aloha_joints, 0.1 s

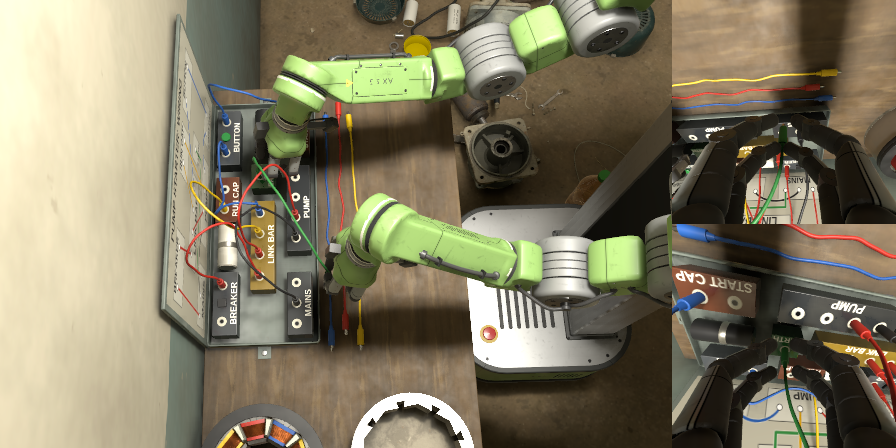R joints -12 13 38 57 144 110 54, 638 -80 91, 29 6 -96, -21 98 0, 13, tips 18 -14 147, 18 14 147, -18 16 148, -18 -17 147. L joints -7 -10 46 86 127 139 38, 520 147 130, 25 -3 -97, 10 99 0, 12, tips 18 14 147, 18 -14 147, -18 -10 147, -18 7 147. Torso joints 752. Base. Camera 513 462 1274, 1 -33 -94, -100 2 -2
[-0.118, -0.170, 0.809, 1.508, 2.214, 2.418, 0.660, 0.10, 0.018, 0.014, 0.147, 0.018, -0.014, 0.147, -0.018, -0.010, 0.147, -0.018, 0.007, 0.147, -0.210, 0.232, 0.655, 0.989, 2.519, 1.919, 0.948, 0.10, 0.018, -0.014, 0.147, 0.018, 0.014, 0.147, -0.018, 0.016, 0.148, -0.018, -0.017, 0.147, 0.752, 0.000, 0.000, 0.000]

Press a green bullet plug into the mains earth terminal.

[-0.116, 0.010, 0.673, 1.387, 2.317, 2.277, 0.741, 0.10, 0.018, 0.014, 0.147, 0.018, -0.014, 0.147, -0.018, -0.001, 0.143, -0.018, -0.002, 0.142, -0.209, 0.096, 0.800, 1.091, 2.424, 2.098, 0.851, 0.10, 0.018, -0.014, 0.147, 0.018, 0.014, 0.147, -0.018, 0.014, 0.147, -0.018, -0.015, 0.147, 0.752, 0.000, 0.000, 0.000]
